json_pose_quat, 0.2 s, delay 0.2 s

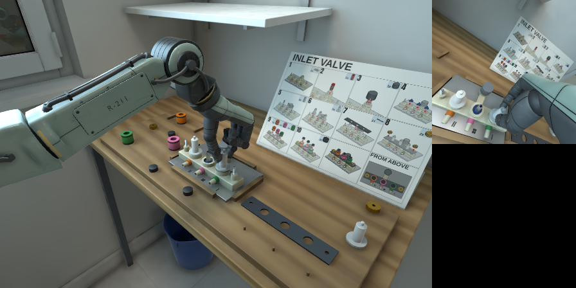R 348 -423 103, -3 5 -100, 45 -89 -6, 5, tips 20 38 148, 21 71 150, 8 54 78, -13 51 69. Base. Camera -176 -351 448, 85 -8 -52, -11 -99 -2
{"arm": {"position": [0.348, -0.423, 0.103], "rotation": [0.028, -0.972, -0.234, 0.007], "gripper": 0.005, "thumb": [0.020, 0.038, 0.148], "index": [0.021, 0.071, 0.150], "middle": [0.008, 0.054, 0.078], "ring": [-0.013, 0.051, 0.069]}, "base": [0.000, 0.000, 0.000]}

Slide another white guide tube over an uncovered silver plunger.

{"arm": {"position": [0.348, -0.422, 0.101], "gripper": 0.000, "thumb": [0.020, 0.045, 0.147], "index": [0.022, 0.064, 0.148]}}
